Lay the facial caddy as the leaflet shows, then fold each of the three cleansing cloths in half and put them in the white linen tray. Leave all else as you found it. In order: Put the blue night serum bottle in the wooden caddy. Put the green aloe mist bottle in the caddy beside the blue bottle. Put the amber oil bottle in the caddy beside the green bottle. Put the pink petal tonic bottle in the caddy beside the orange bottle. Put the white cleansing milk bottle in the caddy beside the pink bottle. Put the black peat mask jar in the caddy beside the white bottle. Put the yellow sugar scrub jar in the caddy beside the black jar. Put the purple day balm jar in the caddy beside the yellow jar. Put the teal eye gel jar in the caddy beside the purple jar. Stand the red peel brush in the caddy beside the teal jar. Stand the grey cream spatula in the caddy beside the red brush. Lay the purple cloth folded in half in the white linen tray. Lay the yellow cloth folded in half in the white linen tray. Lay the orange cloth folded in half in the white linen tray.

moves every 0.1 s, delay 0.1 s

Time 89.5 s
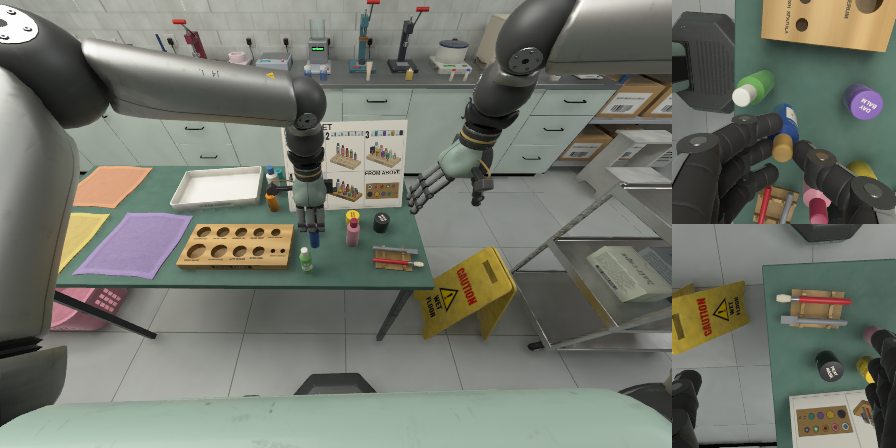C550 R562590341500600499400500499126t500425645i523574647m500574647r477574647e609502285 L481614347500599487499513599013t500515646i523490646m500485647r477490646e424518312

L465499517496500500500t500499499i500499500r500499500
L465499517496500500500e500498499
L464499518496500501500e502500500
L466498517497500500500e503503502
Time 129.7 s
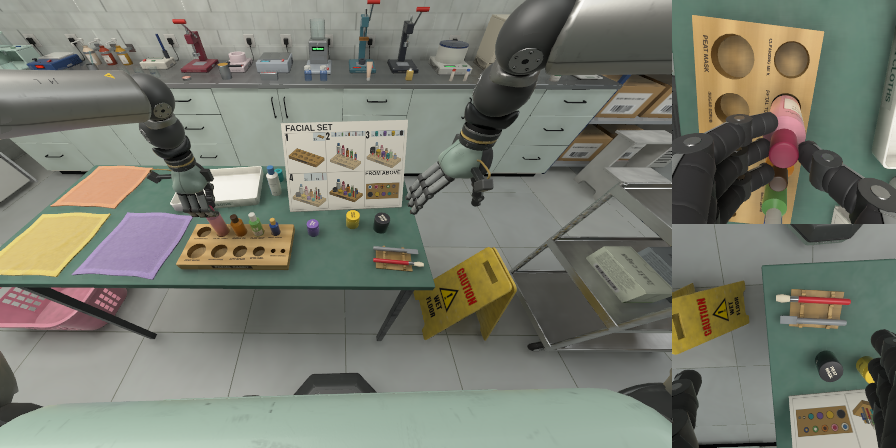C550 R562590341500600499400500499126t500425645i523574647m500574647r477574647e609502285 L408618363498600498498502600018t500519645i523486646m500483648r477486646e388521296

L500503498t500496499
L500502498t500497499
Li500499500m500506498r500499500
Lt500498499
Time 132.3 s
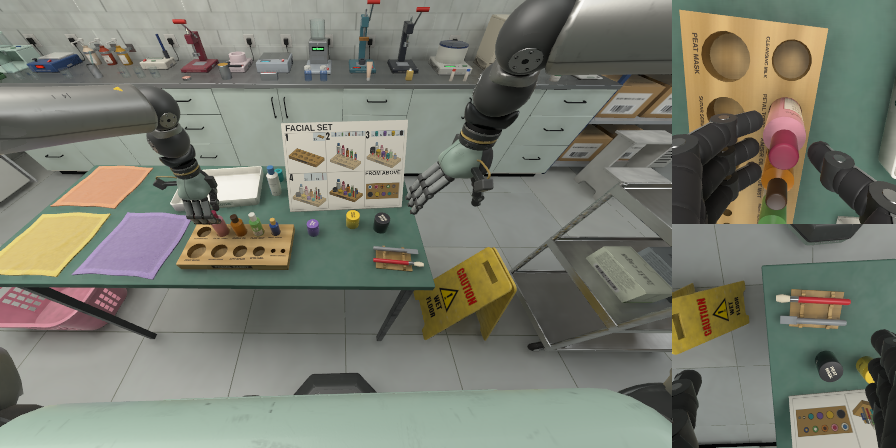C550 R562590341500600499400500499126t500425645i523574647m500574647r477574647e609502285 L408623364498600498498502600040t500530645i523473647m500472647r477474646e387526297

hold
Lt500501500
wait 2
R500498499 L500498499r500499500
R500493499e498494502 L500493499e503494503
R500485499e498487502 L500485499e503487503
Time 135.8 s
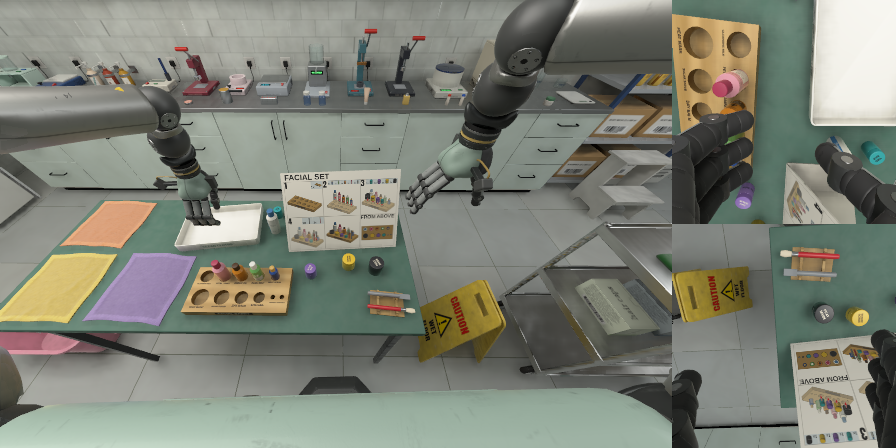C550 R562591341500600499400500499126t500425645i523574647m500574647r477574647e608502282 L408623364498600498498502600048t500534645i523468647m500468647r477468646e387525295

B543493500
B537494499
B529495500
B520497500
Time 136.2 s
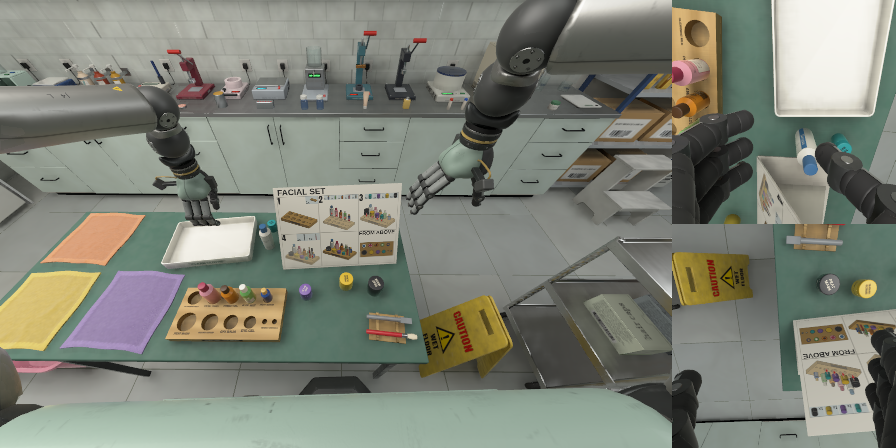C551 R562590340500600499400500499126t500425645i523574647m500574647r477574647e609502282 L408623363498600498498502600048t500534645i523468647m500468647r477468646e387525294

B511499500
hold
hold
hold
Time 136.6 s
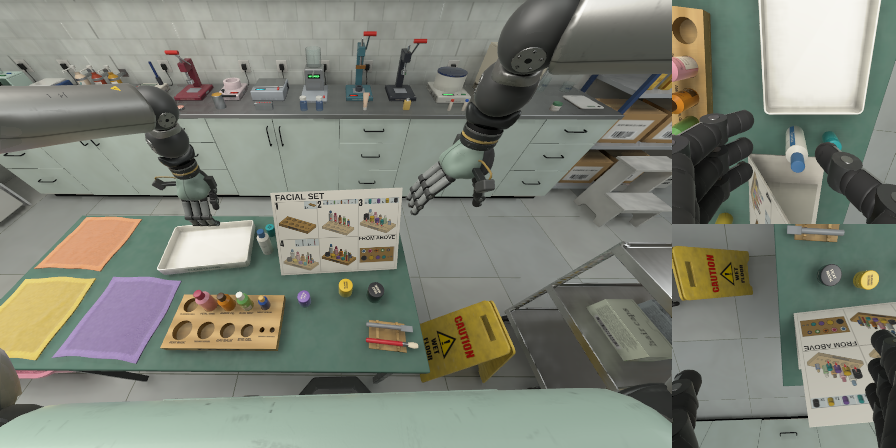C550 R562590340500600499400500499126t500425645i523574647m500574647r477574647e609502284 L408623363498600498498502600048t500534645i523468647m500468647r477468646e387525296

hold
hold
hold
hold
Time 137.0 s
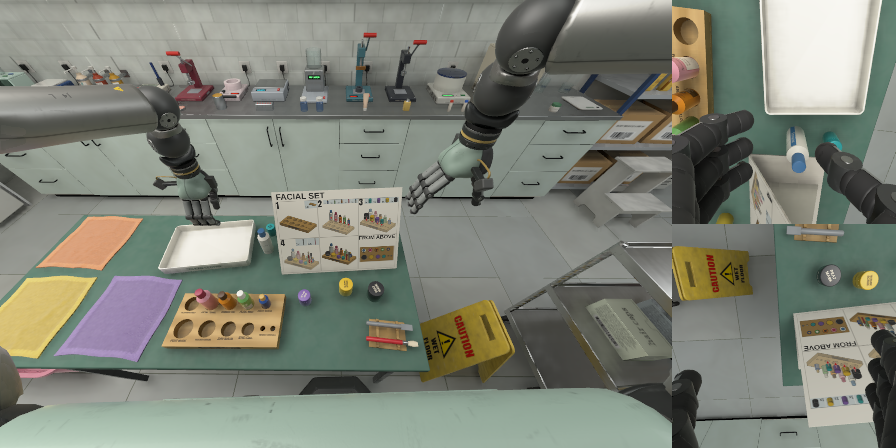C550 R562590341500600499400500499126t500425645i523574647m500574647r477574647e609502285 L408623364498600498498502600048t500534645i523468647m500468647r477468646e387525297

hold
hold
L501500498
L507504501
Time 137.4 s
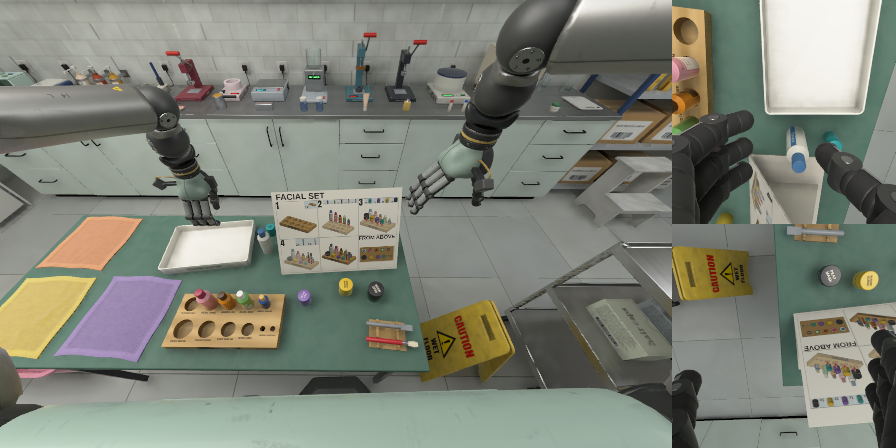C550 R562590341500600499400500499126t500425645i523574647m500574647r477574647e609502285 L408623364498600498498502600048t500534645i523468647m500468647r477468646e387525297

L513508504
L519511505
L524513505501500499500
L528516506
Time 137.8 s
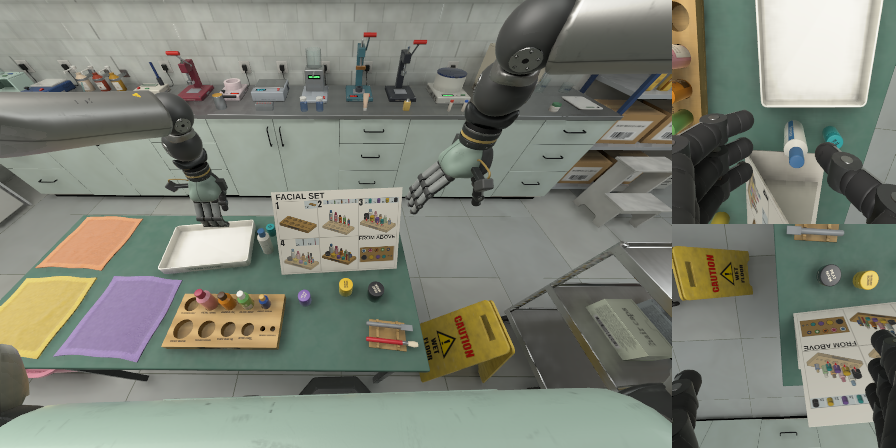C550 R562590341500600499400500499126t500425645i523574647m500574647r477574647e609502285 L416628366499600498498502600048t500534645i523468647m500468647r477468646e391528301

L530519507
L531521507501500499500
L528522507e517520515
L523521505e515521513
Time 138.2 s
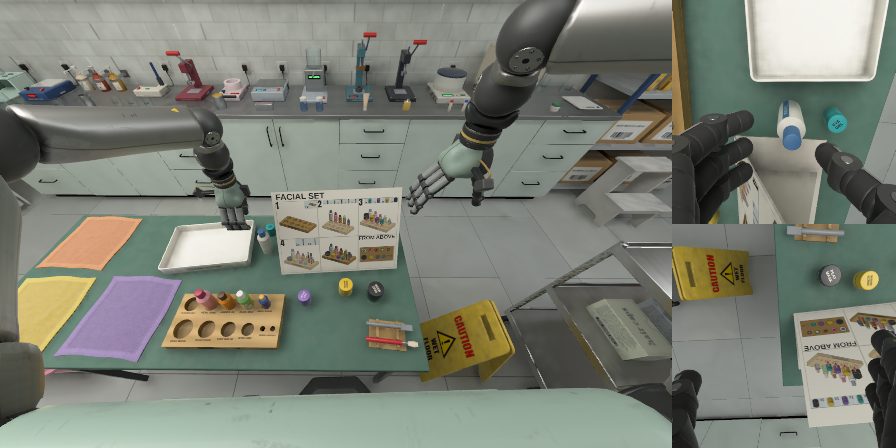C550 R562590341500600499400500499126t500425645i523574647m500574647r477574647e609502285 L429637369500600499498501600048t500534645i523468647m500468647r477468646e398535308

L516518503501500500500
L511515502
L507512501
L504506499
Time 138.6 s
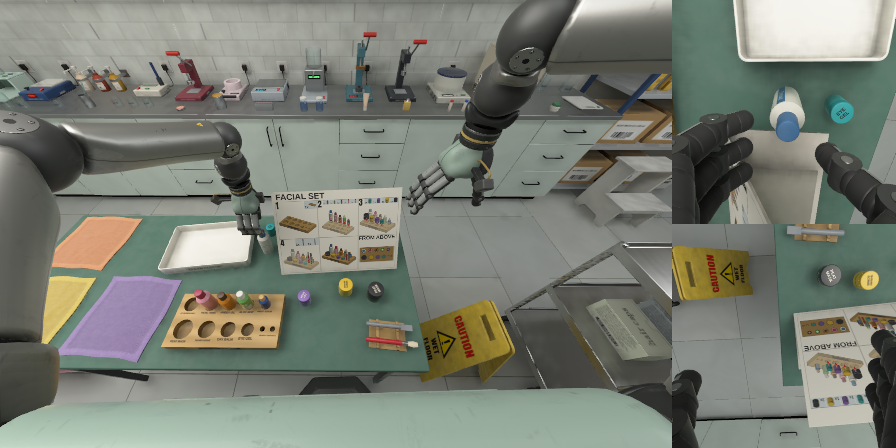C550 R562590341500600499400500499126t500425645i523574647m500574647r477574647e609502285 L434644371500600500498500600048t500534645i523468647m500468647r477468646e402539310

hold
L500499499
hold
L500500499
L499504499
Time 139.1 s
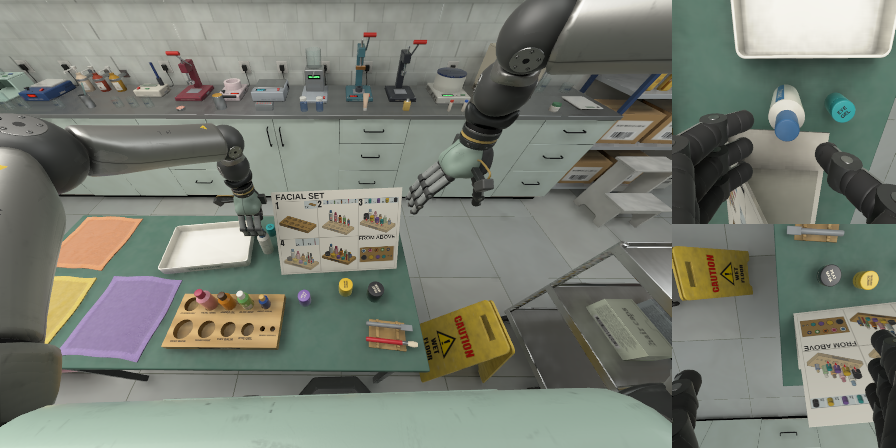C550 R562590341500600499400500499126t500425645i523574647m500574647r477574647e609502285 L435645371500600500498500600048t500534645i523468647m500468647r477468646e402541311

L499508500
L499511500
L499513500
L499513499
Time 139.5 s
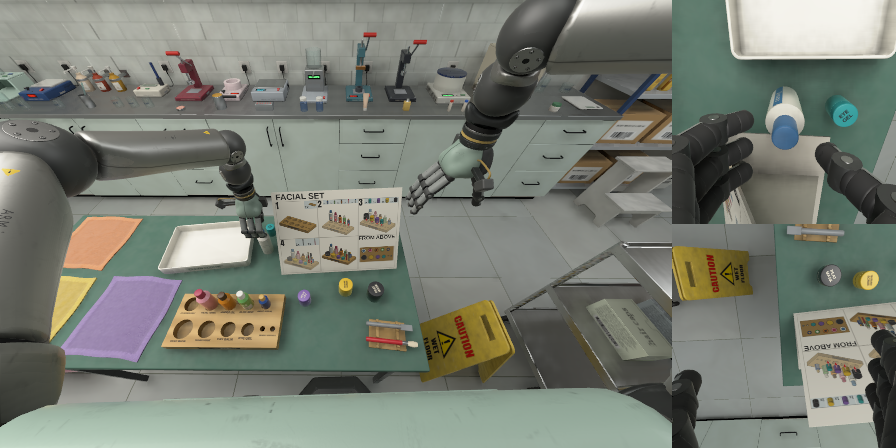C550 R562590341500600499400500499126t500425645i523574647m500574647r477574647e609502285 L435650371500600500498500600048t500534645i523468647m500468647r477468646e403543311

L499512499
L500509499
L500507499
L500503499
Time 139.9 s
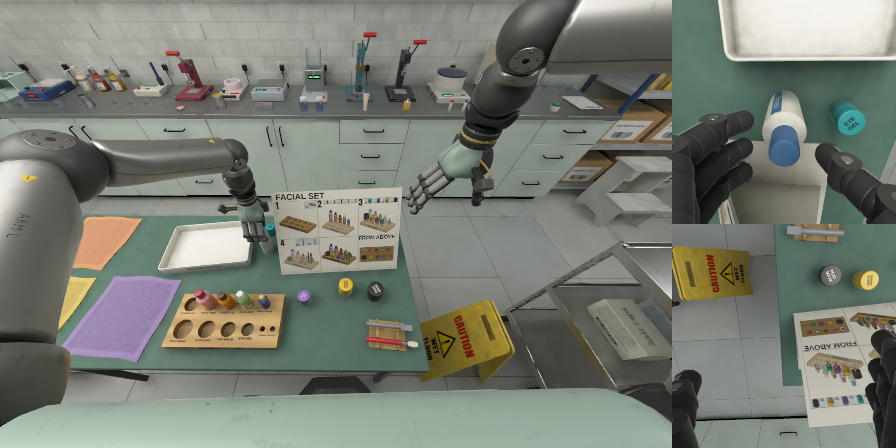C550 R562590341500600499400500499126t500425645i523574647m500574647r477574647e609502285 L435655371500600500498500600048t500534645i523468647m500468647r477468646e404546312

hold
Lt500498500i500502500m500502500r500501500
Lt500495500i500505500m500505500r500505500
Lt500491500i500509500m500509500r500508500
Lt500489500i500511500m500511500r500511500
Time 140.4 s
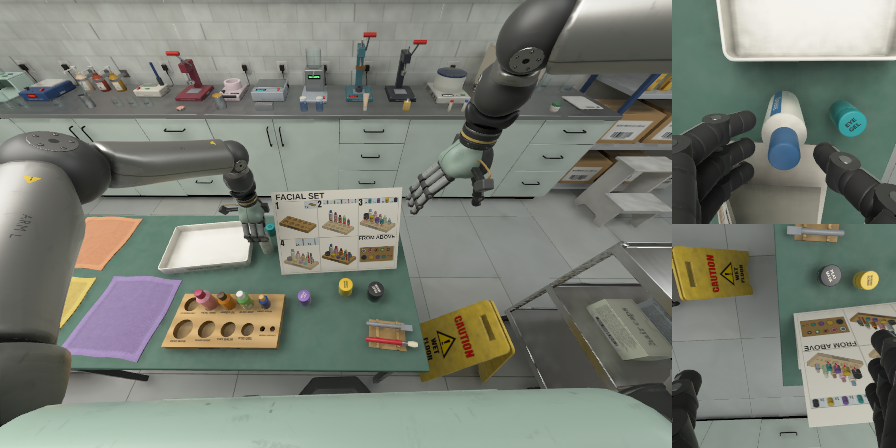C550 R562590341500600499400500499126t500425645i523574647m500574647r477574647e609502285 L434655372500600500498500600043t500531645i523471647m500471647r477471646e404547312

Lt500488500i500511500m500511500r500511500
Lt500496499i500502499m500502499r500501500
Lt500499500i500501500m500501500r500500501
Lt500498500i500502500m500503500r500502500
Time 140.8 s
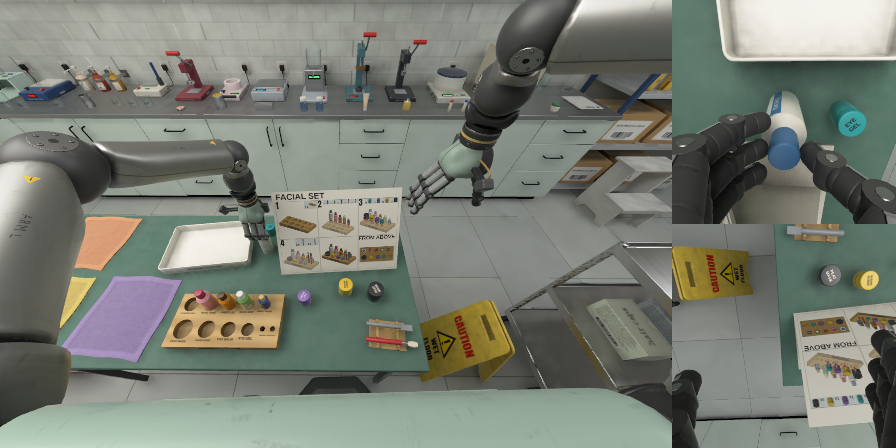C550 R562590341500600499400500499126t500425645i523574647m500574647r477574647e609502285 L434655372500600500498500600024t500522645i523480646m500480646r477479646e404547312

Lt500498500i500501500m500501500r500501500
Lt500492498i500504499m500504499r500505499
Lt500487495i500506498m500506498r500506498
Lt500486495i500506498m500508498r500507498
Li500506498m500510497r500506498
Li500504499m500512496
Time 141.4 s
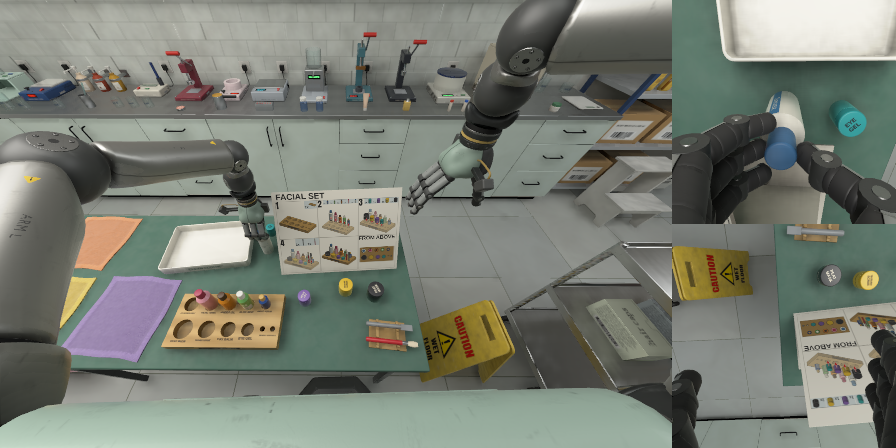C550 R562590341500600499400500499126t500425645i523574647m500574647r477574647e609502285 L434655371500600500498500600020t500516643i523486645m500479647r477485645e404547312

Lt500492497i500502500m500513496
Lm500511497
Lt500494499i500499501m500510498r500499501
L500498499t500496499i500498501m500509498r500498501
L500491499t500497499m500508498
L500483498t500498499i500497501m500507498r500498501
